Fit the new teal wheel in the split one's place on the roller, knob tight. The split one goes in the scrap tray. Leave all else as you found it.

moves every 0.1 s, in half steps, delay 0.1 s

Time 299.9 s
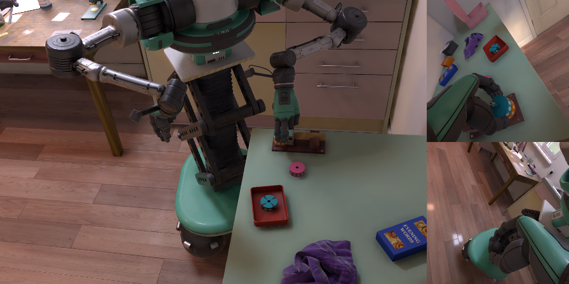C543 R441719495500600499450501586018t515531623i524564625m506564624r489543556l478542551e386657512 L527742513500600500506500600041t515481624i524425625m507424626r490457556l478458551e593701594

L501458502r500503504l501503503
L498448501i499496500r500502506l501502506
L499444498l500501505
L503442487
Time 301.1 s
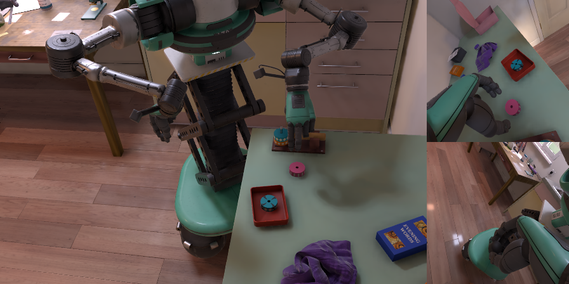C543 R441719495500600499449501586018t515531623i524564625m506564624r489543556l478542551e386657512 L534731484500600501505499600054t515488624i524419625m507418626r490460566l478461559e586697576

L503554489
L500532500
hold
hold
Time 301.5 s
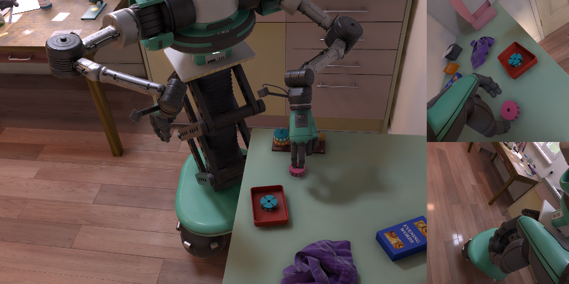C543 R441719495500600499450501586018t515531623i524564625m506564624r489543556l478542551e386657512 L534739482500600500505500600054t515488624i524419625m507418626r490460566l478461559e585699576

L500500500
L500502500
L500514500
L500528500
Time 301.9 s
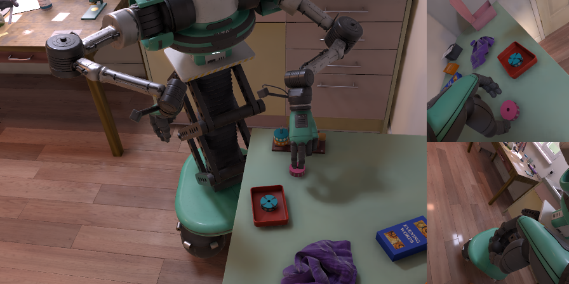C543 R441719495500600499450501586018t515531623i524564625m506564624r489543556l478542551e386657512 L534741482500600500505500600054t515488624i524419625m507418626r490460566l478461559e585700577

L501536502
L501536502
L502534499
L500528500
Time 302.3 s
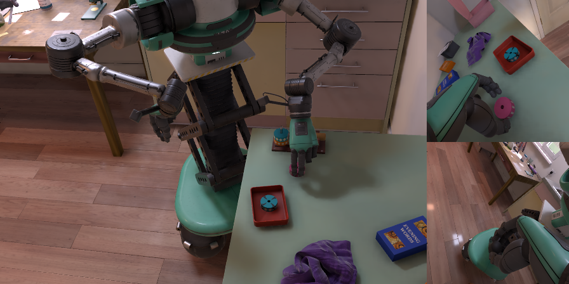C543 R441719495500600499450501586018t515531623i524564625m506564624r489543556l478542551e386657512 L534748482500600500505500600054t515488624i524419625m507418626r490460566l478461559e584703578

L501516502
hold
hold
hold
Lt500494500i500506500m499506500
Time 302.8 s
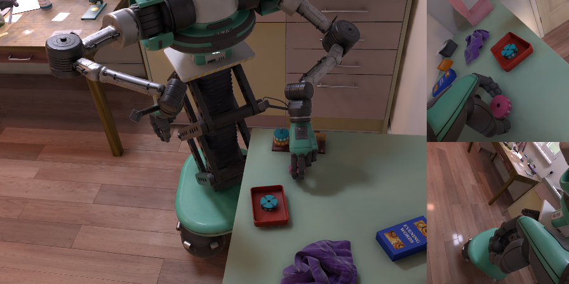C543 R441719495500600499450501586018t515531623i524564625m506564624r489543556l478542551e386657512 L534750483500600500505500600054t515488624i524419625m507418626r490460566l478461559e584703578

Lt500489500i500511500m499512500
Lt500488500i500511500m500512500
Lt501496500i500501500m500502499
Lt501491498i500502499m500503498r500500498l501499498
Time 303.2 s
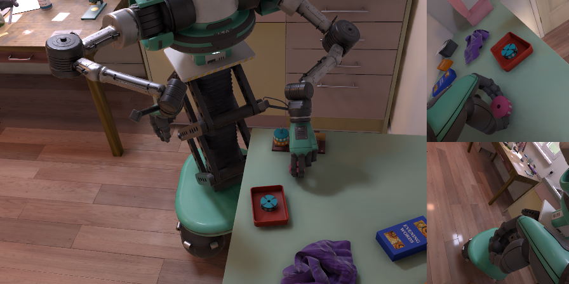C543 R441719495500600499450501586018t515531623i524564625m506564624r489543556l478542551e386657512 L534750483500600500505500600039t515481625i524427625m506427626r490460566l478461559e584703578

Lt501484496i499505498m500506497r500500497
L500486500i499507499m500508498l501499497
L500464500t501484497i499509499m500510498r500500497e509482494
L500438500r500500497l500500498
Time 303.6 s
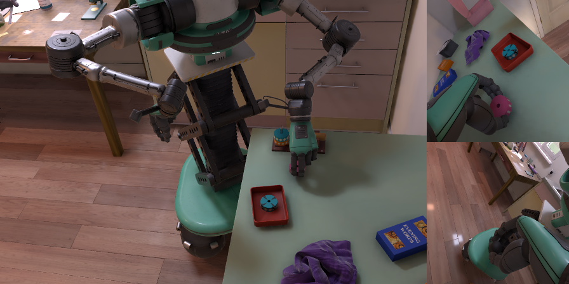C543 R441719495500600499450501586018t515531623i524564625m506564624r489543556l478542551e386657512 L534745483500600500505500600036t515479624i524428625m506427625r490460562l479460556e585702578

L500416500r500500497l500500498
L499402504r500500497l500500498
L496398516
Rt502519494 L492412539t501483496m500508497r500499497l500499498
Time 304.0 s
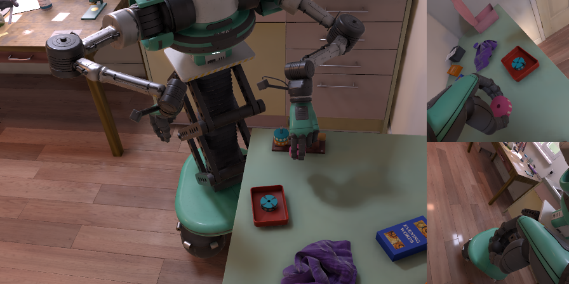C543 R441719495500600499450501586018t515531623i524564625m506564624r489543556l478542551e386657512 L534727484500600500505500600036t515479624i524429625m506428626r490460559l479460554e587695575

L486438570e527478524
L482466592e529486540
L479488599r499499499l500499498e527496547
L480498588
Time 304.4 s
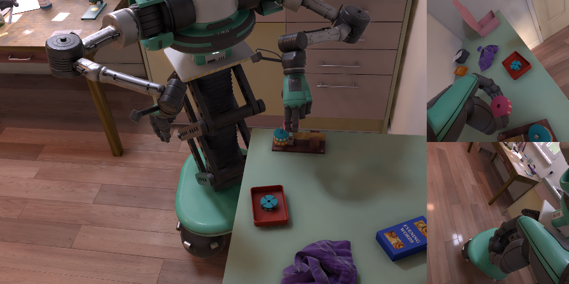C543 R441719495500600499450501586018t515531624i524564624m506563624r489543556l478542551e386657512 L530718504500600499505501600036t515479624i524429625m506427625r490458557l478458551e593692583

L485502568
L493502541r500499499
L496502518
hold
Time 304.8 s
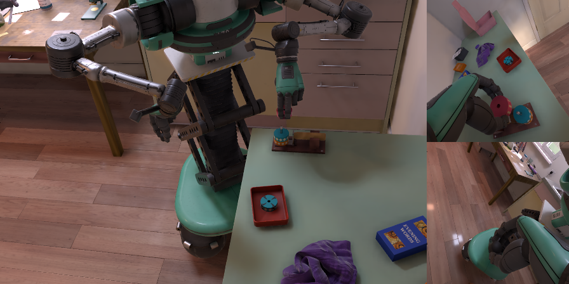C543 R441719495500600499450501586018t515531624i524564624m506563624r489543556l478542551e386657512 L529718511500600500505500600036t515479624i524429625m506427625r490457556l478458551e595693588

hold
hold
L497514503501500502500
L493530506
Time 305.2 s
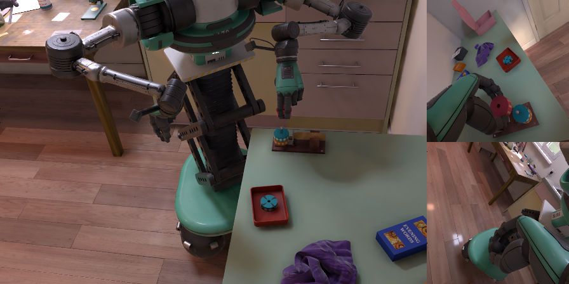C543 R441719495500600499450501586018t515531624i524564624m506563624r489543556l478542551e386657512 L528719511499600500505500600036t515479624i524428625m506427625r490457556l478458551e595693588

L491540506499500504500
L491542506
L495538505
L499530502
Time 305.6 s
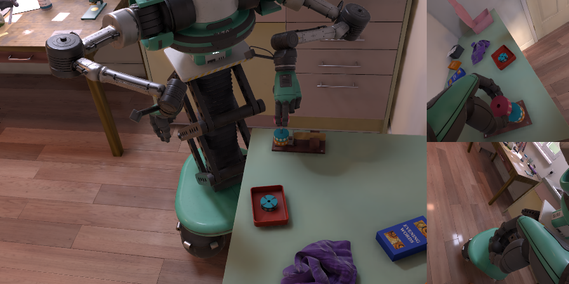C543 R441719495500600499450501586018t515531624i524564624m506563624r489543556l478542551e386657512 L526728513497600500505500600036t515479624i524428625m506427625r490457556l478458551e594697591

L500516500
hold
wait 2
L500502500
L500508500
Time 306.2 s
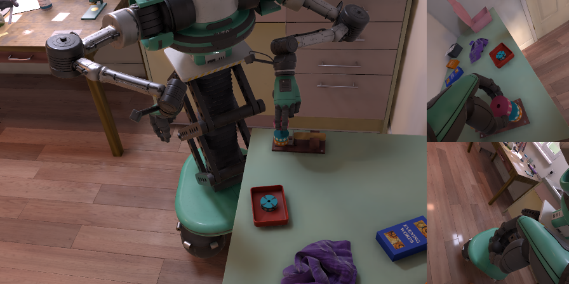C543 R441719495500600499450501586018t515531624i524564624m506563624r489543556l478542551e386657512 L526731513497600500505500600036t515479624i524429625m506427625r490457556l478458551e594698592

L500510500
L502510499
L500508500
L500508500
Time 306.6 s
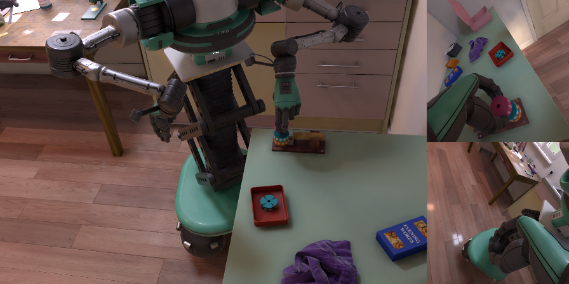C543 R441719495500600499450501586018t515531624i524564624m506563624r489543556l478542551e386657512 L527733513498600500505500600036t515479624i524428625m506427625r490457556l478458551e594698593

L500510500
L500510500
L500510500
L500508500
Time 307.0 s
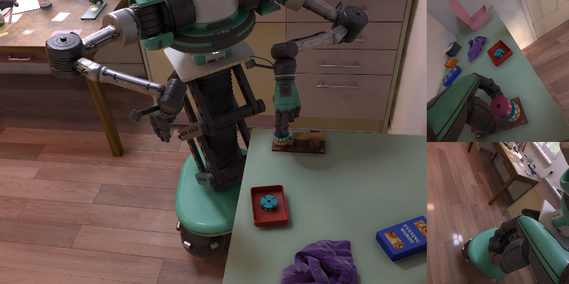C543 R441719495500600499450501586018t515531624i524564624m506563624r489543556l478542551e386657512 L527735512497600500505500600036t515479624i524429625m506427625r490457556l478458551e594699593

L501508502
L501510502
L500510500
L500510500
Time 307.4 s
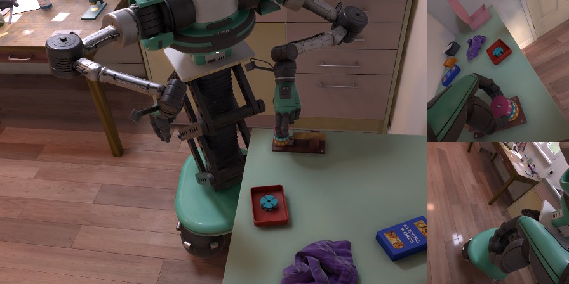C543 R441719495500600499450501586018t515531624i524564624m506563624r489543556l478542551e386657512 L527737513497600500505500600036t515479624i524429625m506427625r490457556l478458551e593700594

hold
hold
L500500500501502502500t501488498i499506499m500506499
L500500500501504502500t500496500i500502500m500502500
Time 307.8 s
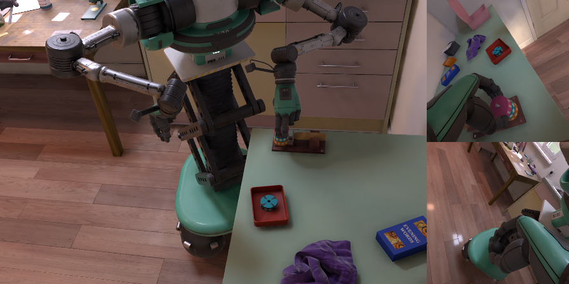C543 R441719495500600499450501586018t515531624i524564624m506563624r489543556l478542551e386657512 L527737513497600500506500600036t515479624i524428625m506427625r490457556l478458551e594700594

L500500500500502500500t500501500i500499500m500499500
Lt500501500i500499500
L498502501500498500500t500501500i500498500m500498500
L500498500500496500500t500502500i500497500m500498500
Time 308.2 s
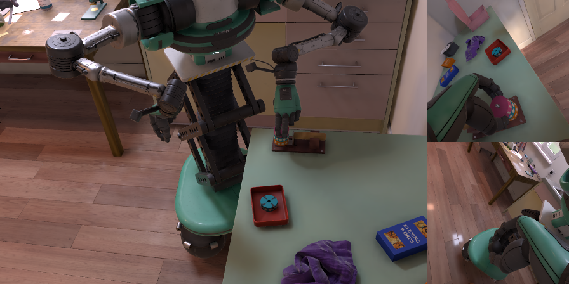C543 R441719495500600499450501586018t515531624i524564624m506563624r489543556l478542551e386657512 L526738513497600500506500600040t515481624i524427626m506425625r490457556l478458551e594700594

L500476500t500505500i500494500m500494500r500501502l500501501
L502450501t500507500i500493500m500494500r500503503e507478488
L509436504t500505500r500502506l500501504e514470490
L523432508500498500500r500501504l501503505
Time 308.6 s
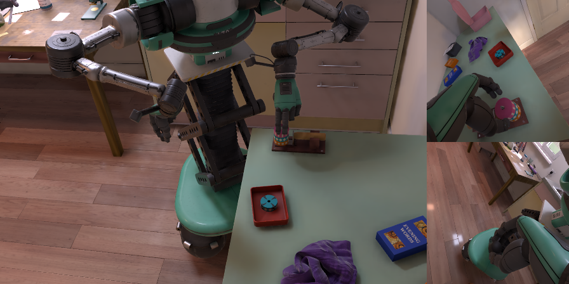C543 R441719495500600499450501586018t515531624i524564624m506563624r489543556l478542551e386657512 L528727513497600500505501600053t515487624i524419626m507419625r490460560l478459553e595696592

L551446521500494500500r500500503l501502506
R504498501 L581460530499490498500r500500502
R522500506500494500500 L597472538501490498500r500500502l500499503
R549500512500486500500 L600474539501490498500r500500502l500500502
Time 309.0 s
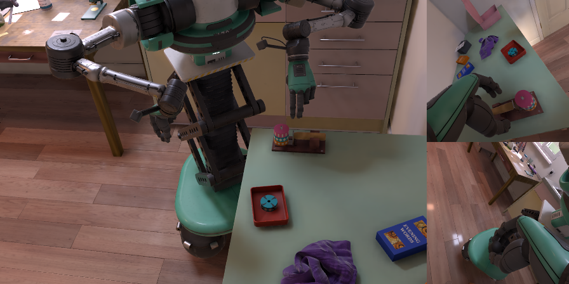C543 R443719495500600500448501585018t515531624i524564624m506563624r489543556l478542551e387657511 L543720519498600499499500600054t515488624i524419626m507419625r490460563l479461558e601688605

R575502515500478500500e566480459 L602476539502490499500r500500502
R592502517500474500500 L601478537502488499500r500500502e510432597
R598502519500472500500 L601478537501488498500r500500502
R599502523500470500500 L601474537499490498500
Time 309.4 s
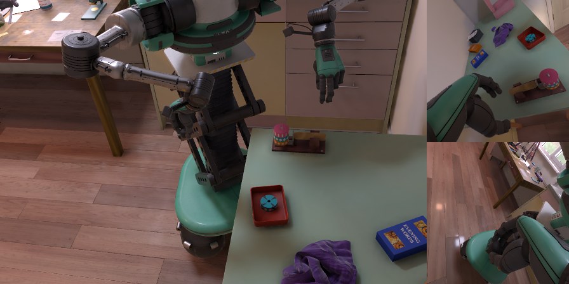C543 R461720499500600500433500575018t515531624i524564624m506563624r489543556l478542551e404652502 L565714526499600500490500599054t515488624i524419626m507419625r490460565l478461560e604674626

R599504523500470500500 L597478538501490498500
R601502520499470498500 L592478535501490498500
R600504518499470498500e602498487 L576482529500492500500
R598504519499470498500e609498495 L555486520500494500500
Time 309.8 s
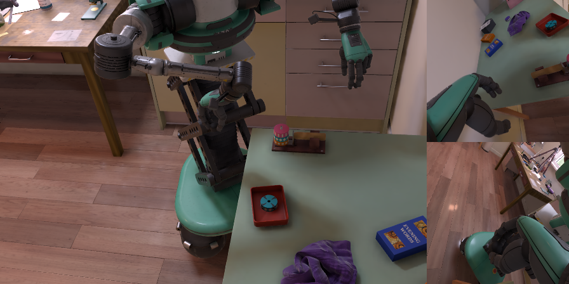C543 R483721503500600500418500558018t515531624i524564624m506563624r489543556l478542551e427652497 L584710534500600500483500599054t515488624i524419626m507419625r490460566l478461560e600661642

R599502521500472500500e609502504 L528492511
R599500521499472498500e605506511
R599502521499470498500e603508520 L500502500
R598504519499470498500e603510528
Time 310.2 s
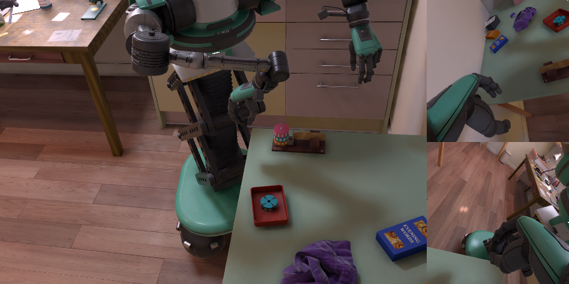C543 R505721508500600500408500539018t515531624i524564624m506563624r489543556l478542551e450653500 L588709535500600500482500598054t515488624i524419626m507419625r490460566l478461560e599659644

R598502519499472498500e599510535
R590504519500474500500
R572502514498478499500
R550500507498484499500e542522524
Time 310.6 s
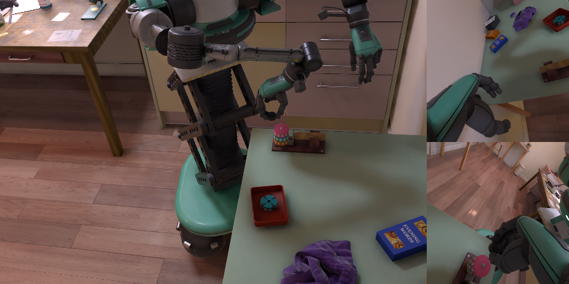C543 R525722512500600500402500519018t515531624i524564624m506563624r489543556l478542551e470656508 L588709535500600500482500598054t515488624i524419626m507419625r490460566l478461560e599659643

R523500502e522520511
hold
Rt503520493
hold
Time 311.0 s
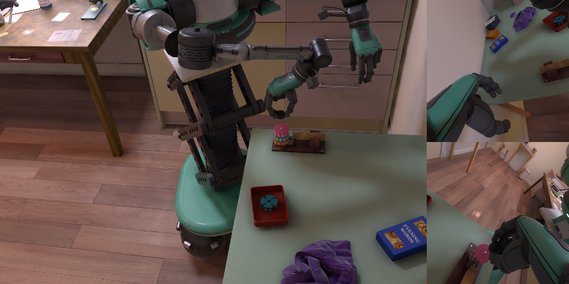C543 R527722512500600499401500517018t515531624i524564624m506563624r489543556l478542551e472659509 L588709535500600500482500598054t515488624i524419626m507419625r490460566l478461560e599659643

R500502500
R502518499e502520499
R502534499e504538499
R502540499e502542499
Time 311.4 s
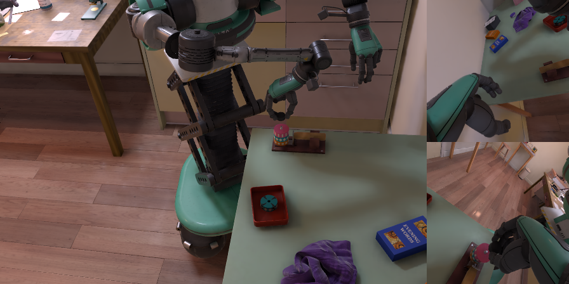C543 R527726512500600499402500517018t516531624i524564625m506563624r489543556l478542551e473663509 L588709535500600500482500598054t515488624i524419626m507419625r490460566l478461560e599659644

R500536500e500536500
R500520500
hold
R501500502
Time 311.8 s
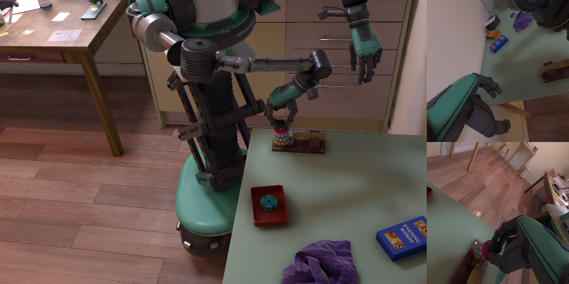C543 R527731512500600499401500517018t516531624i524564625m506563624r489543556l478542551e473668509 L588709535500600500482500598054t515488624i524419626m507419625r490460566l478461560e599659643

hold
hold
R500502500
R500504500
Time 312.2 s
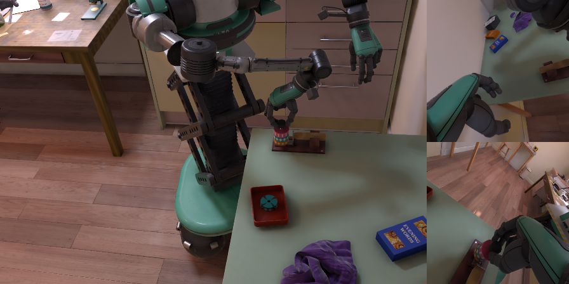C543 R528731512500600499401500517018t516531624i524564625m506563624r489543556l478542551e473668509 L588709535500600500482500598054t515488624i524419626m507419625r490460566l478461560e599659643

R500506500
R500506500
R500506500
R500506500
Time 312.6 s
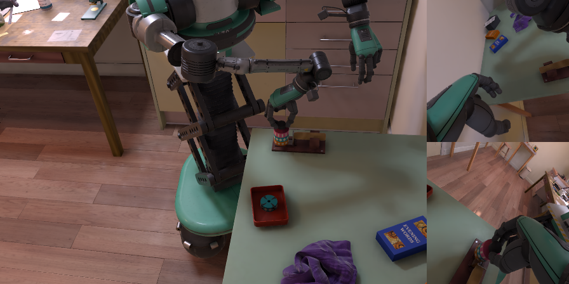C543 R528732512500600499401500517018t516531623i524564625m506563624r489543556l478542551e473668509 L588709535500600500482500598054t515488624i524419626m507419625r490460566l478461560e599659643

R500508500t501519494
R500506500
hold
hold
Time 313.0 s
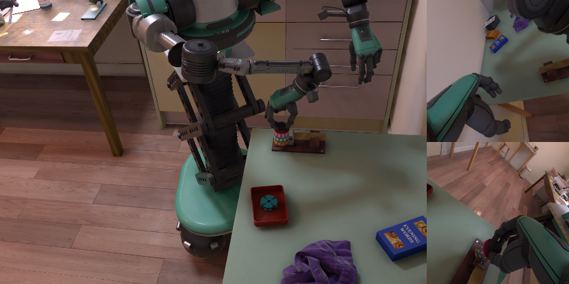C543 R528733512500600499401500517018t516531624i524564624m506563624r489543556l478542551e473669510 L588709535500600500482500598054t515488624i524419626m507419625r490460566l478461560e599659643

R498502501502544499500
R498502499502588499500
R498502499502606499500e465520478
R498502499501608498500
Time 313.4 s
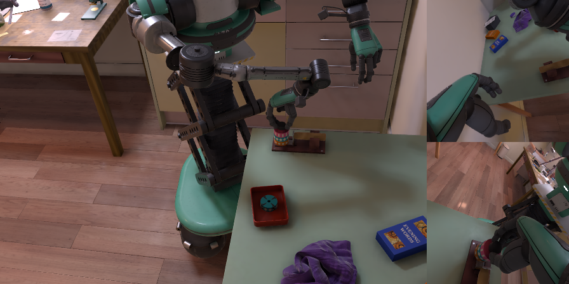C543 R527734512500600499429500570018t515531624i524564624m506563624r489543556l478542551e469672507 L588709535500600500482500598054t515488624i524419626m507419625r490460566l478461560e599659643

R498502499501608498500
R496502499502608499500e418514464
R496500499502608499500
R498500501501610498500e397506470
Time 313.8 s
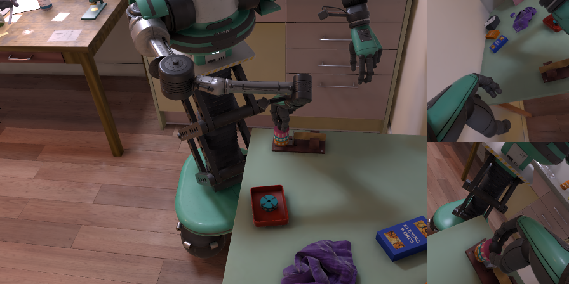C543 R527734512500600499500501600018t514530624i524563624m506563624r489543556l478542551e453675500 L588709535500600500482500598054t515488624i524419626m507419625r490460566l478461560e599659644

R498502501501610498500t503520493i498492498
R498500501501608498500e396494485
R498500501501608498500
R499500502501604498500e418472497
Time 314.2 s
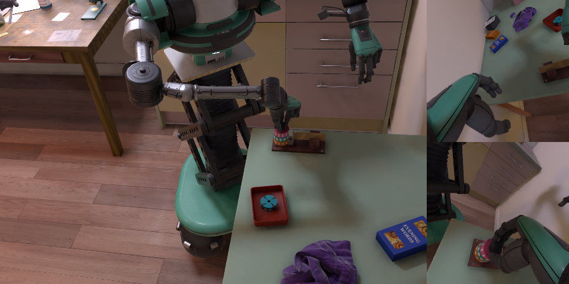C543 R527734512499600499572501570018t515531624i523564624m506563624r489543556l478542551e432674496 L588709535500600500482500598054t515488624i524419626m507419625r490460566l478461560e599659643

R499500502501596498500
R499502502501586498500
R501500504501578498500
R501500504501574498500
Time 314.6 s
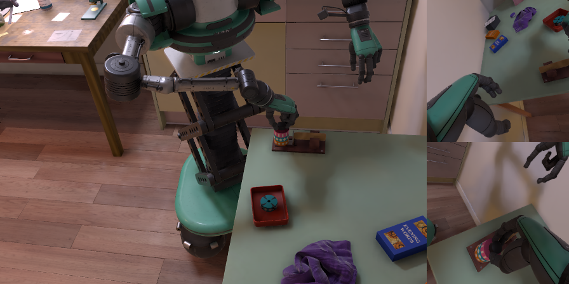C543 R527734513500600500598500521018t515531623i523564624m506563624r489543556l478542551e423667496 L588709535500600500482500598054t515488624i524419626m507419625r490460566l478461560e599659643

R501502504500574500500
R501502502500574500500
R501502502500578500500e524514498
R502502501500586500500
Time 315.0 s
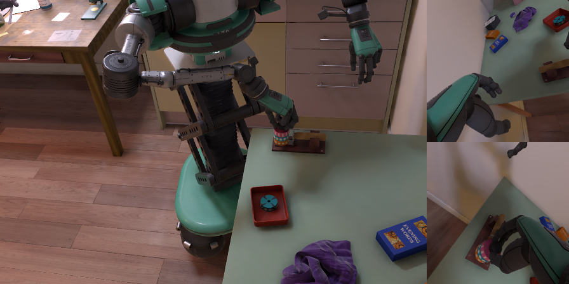C543 R527734513500600500594500467018t515531623i523564625m506563624r489543556l478542551e424667496 L588709535500600500482500598054t515488624i524419626m507419625r490460566l478461560e599659643

R502502501500594500500
R502502501500600500500e579524501
R504502499500604500500
R504502499501608502500e602528516
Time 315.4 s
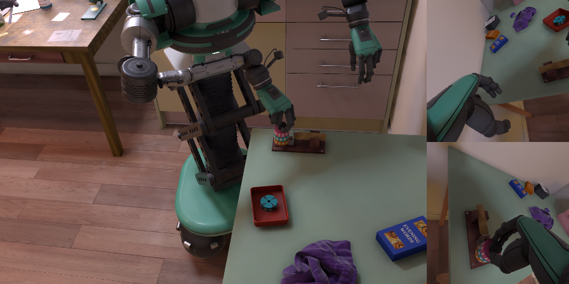C543 R528734513501600500549499413018t515531623i523564624m506563624r489543556l478542551e439672497 L588709535500600500482500598054t515488624i524419626m507419625r490460566l478461560e599659643

R502502499502608501500
R502502501501608502500e597512528
R502502501501608502500e595474530
R502502499501608502500e585450531
